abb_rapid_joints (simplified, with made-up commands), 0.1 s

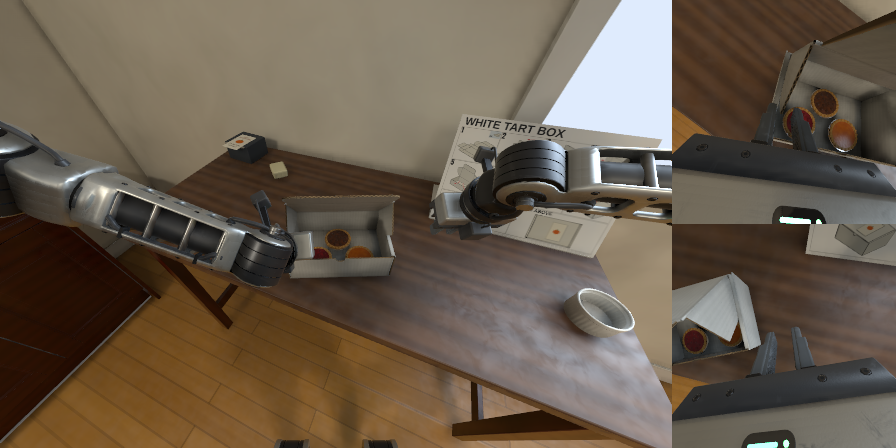R joints 97 61 -104 128 -116 72 -109, 433 -218 161, 44 1 -90, 3 -100 0, 22. L joints 92 30 -119 127 29 -82 118, 440 99 112, 72 2 -70, 8 -100 5, 22. Torso joints 470. Base. Head 0 46. Camera 121 0 495, 70 0 -72, 0 -100 0
T_ROB_R: MoveAbsJ [97.3,61.3,-103.8,127.9,-116.5,71.8,-109.4], v10, fine, tool0;
T_ROB_R: g_MoveTo 21.9;
T_ROB_L: MoveAbsJ [92.4,30.2,-118.9,127.1,29.0,-81.8,118.3], v10, fine, tool0;
T_ROB_L: g_MoveTo 21.7;
Set_torso [470.3];
Set_base [0.0,0.0,0.0];
Set_head [0.0,45.8];

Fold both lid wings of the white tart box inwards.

T_ROB_L: MoveAbsJ [94.8,31.2,-117.6,128.0,34.0,-80.5,114.4], v100, fine, tool0;
T_ROB_L: g_MoveTo 27.6;
